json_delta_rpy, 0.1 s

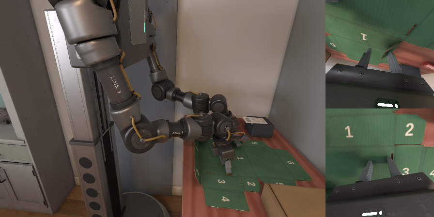R 490 -64 17, 25 5 -97, 20 -98 0, 42. L 559 73 60, 50 -1 -87, -6 100 -4, 46. Base. Camera 304 -663 513, -12 92 -38, 99 13 0

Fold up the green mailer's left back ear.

{"left": {"position": {"x": -0.6, "y": -4.3, "z": -7.9}, "rotation": {"roll": 0.2, "pitch": 0.7, "yaw": -0.8}}}
